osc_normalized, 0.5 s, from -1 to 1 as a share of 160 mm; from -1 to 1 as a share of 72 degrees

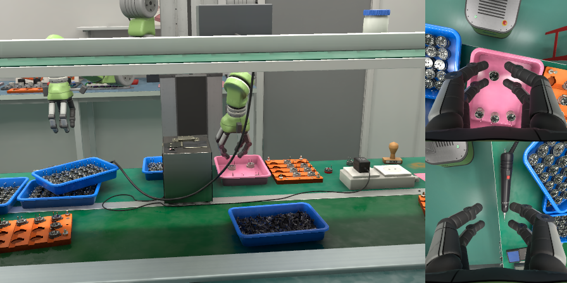R 433 -444 157, 0 2 -100, 100 -7 0, 47, tips 18 -31 146, 18 31 146, -18 31 146, -18 -31 146. L 483 113 61, -29 -5 -96, -17 99 0, 27, tips 18 21 146, 18 -21 147, -18 -21 146, -18 22 146. Base. Camera 1971 -67 525, -96 7 -27, 8 100 -1

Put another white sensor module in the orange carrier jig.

[0.000, 0.000, 0.000, 0.000, 0.000, 0.000, 0.26, 0.000, 0.000, 0.000, 0.000, 0.000, 0.000, 0.000, 0.000, 0.000, 0.000, 0.000, 0.000, 0.000, -0.003, -0.027, -0.003, -0.003, 0.008, 0.58, 0.000, 0.000, 0.000, 0.000, 0.000, 0.000, 0.000, 0.000, 0.000, 0.000, 0.000, 0.000, 0.000, 0.000, 0.000]
